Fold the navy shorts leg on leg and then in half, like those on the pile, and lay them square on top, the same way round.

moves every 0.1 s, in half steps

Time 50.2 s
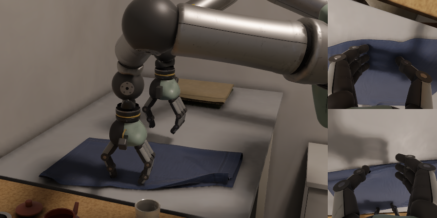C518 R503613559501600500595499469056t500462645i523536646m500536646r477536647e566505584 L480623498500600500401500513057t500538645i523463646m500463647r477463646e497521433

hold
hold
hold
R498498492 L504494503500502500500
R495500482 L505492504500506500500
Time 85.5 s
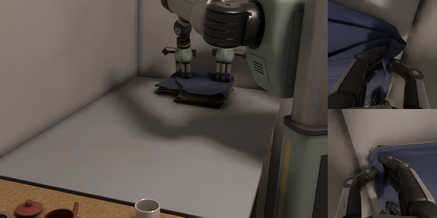C518 R568614710504599516468517407005t500484644i523499645m500507648r477501646e621519655 L525613723510594533525466591004t500517643i523503645m500495647r477501644e510524626

hold
R502500499
hold
R502498499 L502498499
hold
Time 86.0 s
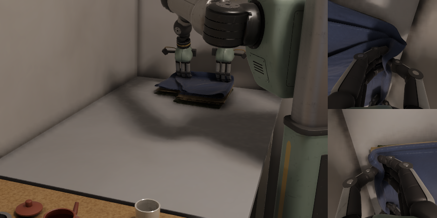C518 R567614710504599516468517407005t500484644i523499645m500507648r477501646e621519655 L525613723510594532525466591005t500517643i523503645m500495647r477501644e510524626

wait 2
Rt500525487
Rt500517492i500499498m500490495r500497497 Lt500485493i500502497m500508496r500501498
Rt500493500i500522503m500515500r500518502 Lt500507501i500476504m500483502r500477504
Rt500470502i500545503m500534501r500542502 Lt500530502i500456503m500461501r500460504
Rt500463501m500540499r500539502 L501500496t500536502i500452501r500458502
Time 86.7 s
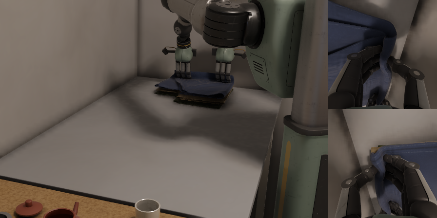C518 R568614710505599516467517407025t500477644i523519648m500520648r477518648e621519655 L526613724510594533525465591023t500524644i523485648m500483647r477483647e510524626

Rt500467500i500527500m500533498r500528500 Lt500531500i500462498m500467499r500465499
Rt500483499i500523497m500527496r500526497 Lt500516499i500468496m500466496r500467496
Ri500519496m500520496r500522496 Li500473496m500469495r500471496
Rt500498500i500516496m500515497r500519496 Lt500502500i500477496m500474495r500475496
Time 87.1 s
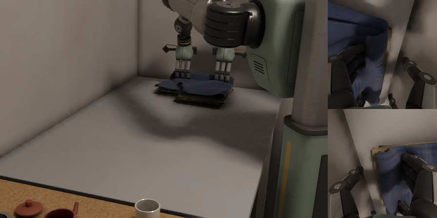C518 R568613710504599517467517407089t500448645i523551646m500554645r477550646e621518655 L526611724510594533525465590083t500552645i523451645m500451645r477451646e511523626

Rm500508498r500513497 Li500482497m500480496r500481496
Ri500505499m500504500 Lr500485497
Ri500501500m500500501r500504500 Li500490499m500488499r500488499
Ri500499501m500498501r500501501 Li500492500m500491500r500491500
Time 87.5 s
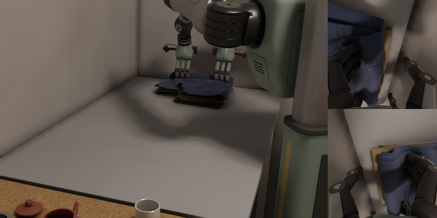C518 R568613710504599516467517407094t500448645i523559644m500559645r477560644e621518655 L526610724510594532525466591093t500552645i523442644m500442644r477442644e512523627

Ri500497501m500497501r500499501 Li500494501m500493501r500493501
Ri500496502m500496502r500498502 Li500495501m500494501r500494501
R499504496i500495502m500495502r500497502 L496524491i500496501m500495501r500495501
R502506499i500495502m500495502r500496502 L498528491i500496501m500495501
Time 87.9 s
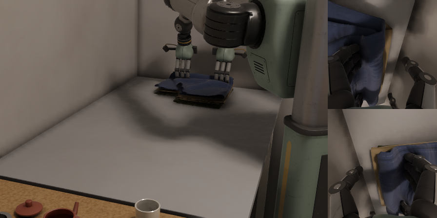C518 R568613710504599516467516407091t500447645i523555646m500555646r477556646e621518655 L526610724510594532525467591091t500553645i523444646m500444646r477445646e512523627

R502506501502500499500i500495501m500495501r500496501 L498528493i500497501m500496501r500495500
Ri500496500m500495501r500496501 Li500497501m500496501r500496500
R501504502i500496500m500494501r500495501 L497526495i500497501m500497501r500496501
R503504503m500494500r500495501 L497524495i500498501m500497501r500496501
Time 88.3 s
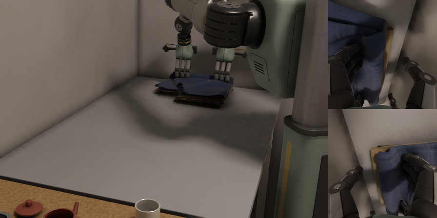C518 R568613710504599516468517407088t500447645i523551647m500553647r477554647e621519655 L526610723510594531525467591090t500553645i523446647m500446647r477446647e513523627

R503502503r500495501 L499522498m500498500r500497500
Rm500495500r500495500 L499520498i500498500m500498500r500497500
R501502502m500497500 Li500499500m500499500
R501500502 L499518498r500498500
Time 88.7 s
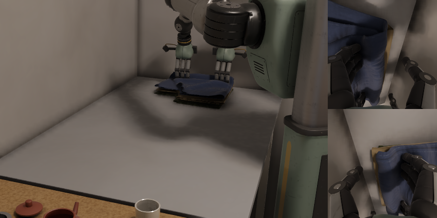C518 R568613710504599516468517407084t500447645i523550647m500549647r477550647e621518655 L526610723510595531525468591089t500553645i523447647m500446647r477446647e513523627

Rm500499500 L499516498m500500501
R502498501 L501514498i500499500r500499500
Rm500501500 L501512498i500501500m500501500
R502498501i500500499 Lr500499500
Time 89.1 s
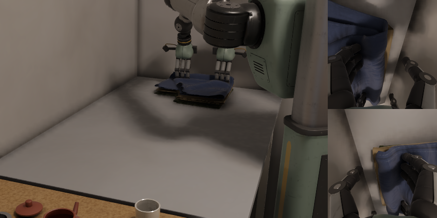C518 R568613711505598517467517407084t500447645i523550647m500549647r477550647e621518655 L526610723510595531525467591089t500553645i523447647m500447647r477447647e512523627

R502498501i500501500r500499500 L500510500i500501500m500502500r500500499
R502496501m500501500 L500508500i500501500m500502500
Rm500502500 L500506500r500501500
R500496500r500500501 L500504500i500502500m500503500
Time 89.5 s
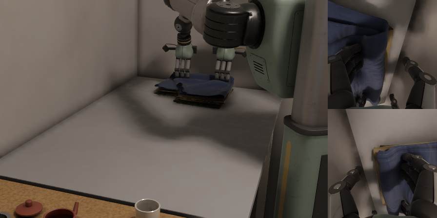C518 R568612711505598517467517407085t500447645i523551647m500550647r477549647e621518655 L526610723510594531525467591088t500553645i523447647m500447646r477447646e512523627

Rr500501500 L500504500
R502496499 L500502500i500502500m500503501r500501501
R502496499 L502500501i500502500m500503501
L502500499r500502501
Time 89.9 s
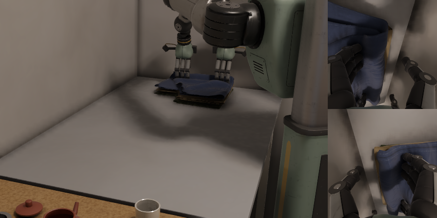C518 R568612711505598517467518407086t500447645i523551647m500551647r477550647e621517654 L526610724510594532525467591086t500553645i523449646m500449647r477448647e512522626

R502496499 L501498498
L501498498
R502496499 L501498498r500501500
hold
hold
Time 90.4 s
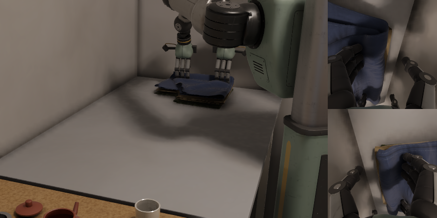C518 R568611711505598517467518407086t500447645i523551647m500551647r477550647e621517654 L526609724510594532525466591085t500553645i523450646m500450647r477450647e511522626

hold
R501488496 L502486499m500500499r500500499
R501476496498500499500 L502474499i500501501
R503466497 L501464496500502500500i500500501m500499500
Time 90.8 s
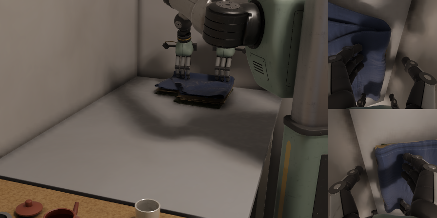C518 R568607711505599516468517407086t500447645i523551647m500551647r477550647e621515654 L526605724511594532525466591085t500553645i523450647m500450646r477450646e511520626

R505464497498500499500 L501460496i500499500r500499500
R503460497 L501456496498502501500
R503456497498500499500 L501454496
R506454493496502501500 L500452492495502503500
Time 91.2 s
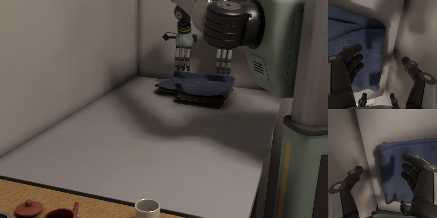C518 R569599711505599515468515407086t500447645i523551647m500551647r477550647e621511653 L526597723510595531526468591086t500553645i523449647m500449647r477449646e512516625

R509450490496504501500 L500448484493502504500
R514448487496506501500 L500444477493502504500
R516446481495506503500 L496444470493502504500
R519446476e520464495 L494446463491502504500
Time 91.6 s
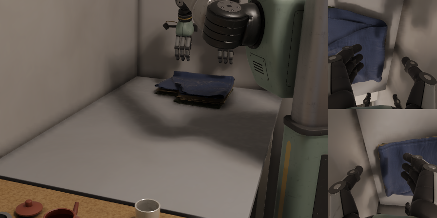C518 R571588708504599511464512408086t500447645i523551647m500551647r477550647e623505652 L525585718508596525529474592086t500553645i523449647m500449647r477449646e515508624

R521448475496504501500e522456487 L492448461491502504500
R523454471495506503500e523462492 L492454461491502502500
R523458471495506503500e526470495 L493460459491502502500
R523464471495506503500e525470492 L493466457493500504500
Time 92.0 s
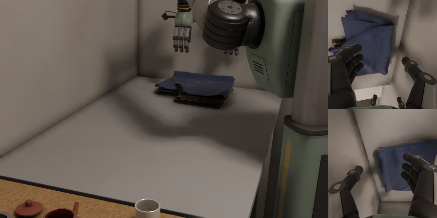C518 R575578703503600508460509409086t500447645i523551647m500551647r477550647e631496650 L523576710507598519530480593086t500553645i523449647m500449647r477449646e513500620

R525468470493506502500e524470490 L492470454493500504500
R526470466494506500500e529474492 L491472452493500502500
R527472464496506501500e531472492 L491472452493500502500
R527476464496504501500e532472490 L491476452493500502500
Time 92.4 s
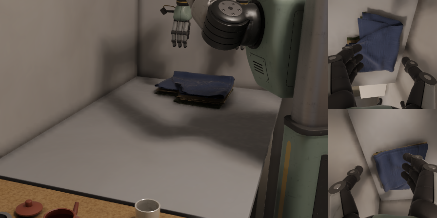C518 R580572696502600505456505410086t500447645i523551647m500551647r477550647e638488648 L521570700504599515531485594086t500553645i523449647m500449647r477449646e509494615

R529480464495504503500e533478493 L492482452493500502500
R526484466495504503500 L493486457493500502500
R523486469496504501500 L493488459
R523488471496504501500 L492490461496500501500
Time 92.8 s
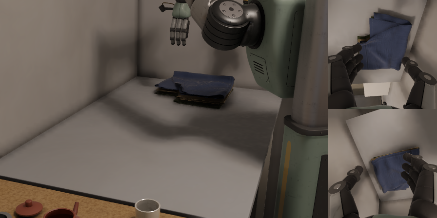C518 R586569689501600501454501411086t500447645i523551647m500551647r477550647e647484646 L519567691503599511531489594086t500553645i523449647m500449647r477449646e504490610

R518490474 L493492467496500501500
R511494484 L497494481
hold
hold
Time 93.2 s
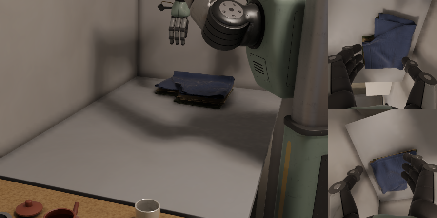C518 R588568686500600501453501412086t500447645i523551647m500551647r477550647e651483646 L518566688503600509531490595086t500553645i523449647m500449647r477449646e502489607

hold
hold
hold
hold
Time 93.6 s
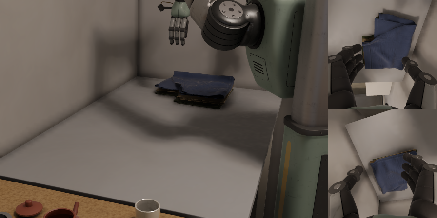C518 R587568686501600500453501412086t500447645i523551647m500551647r477550647e650483646 L518566688503600509531490595086t500553645i523449647m500449647r477449646e502489607

hold
hold
hold
hold
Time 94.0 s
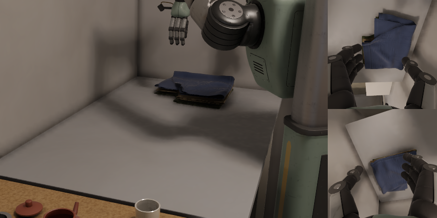C518 R587568686501600500453501412086t500447645i523551647m500551647r477550647e650483646 L518566688503600509531490595086t500553645i523449647m500449647r477449646e502489607

done
